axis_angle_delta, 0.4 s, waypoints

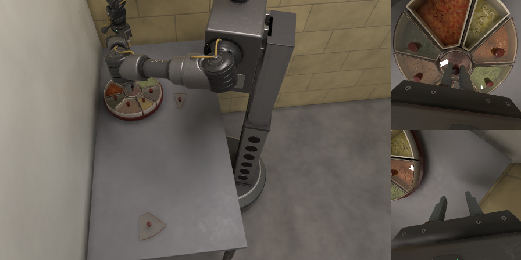R 628 -241 128, 0 0 -100, 84 -54 0, 44. L 523 3 81, 1 0 -100, -36 -93 -1, 16. Base. Camera 8 934 1257, 11 -53 -84, -98 -19 0

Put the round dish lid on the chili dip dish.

right position: 0.1 0.0 -0.1; rotation: -0.10 1.00 0.01 0.1
left position: 0.0 0.0 -0.2; rotation: 0.00 0.13 -0.99 0.9; gripper: 0.0
base: 0.0 0.0 0.0
